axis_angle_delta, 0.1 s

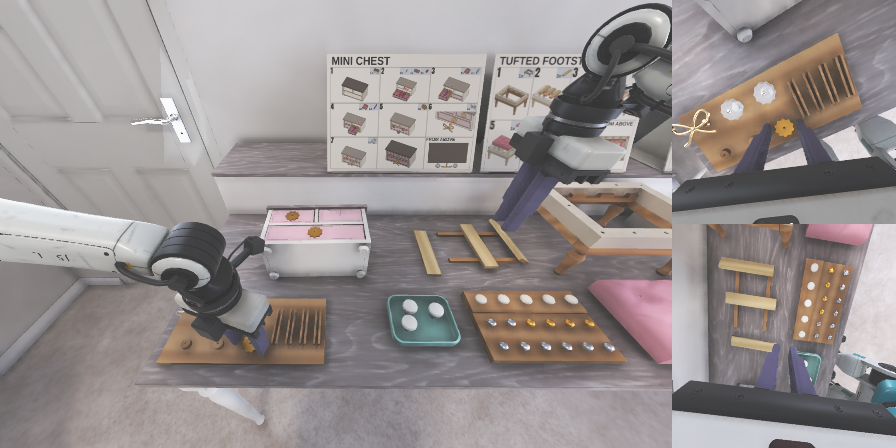R 471 -320 213, 1 0 -100, -100 0 -1, 17. L 324 169 28, 0 0 -100, -31 -95 0, 48. Base. Head 0 42. Camera 154 0 488, 74 0 -67, 0 -100 0

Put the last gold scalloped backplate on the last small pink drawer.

right position: 0.0 0.0 0.0
left position: 0.0 0.0 -0.3; rotation: -0.25 -0.96 0.10 0.2; gripper: 0.8
base: 0.0 0.0 0.0
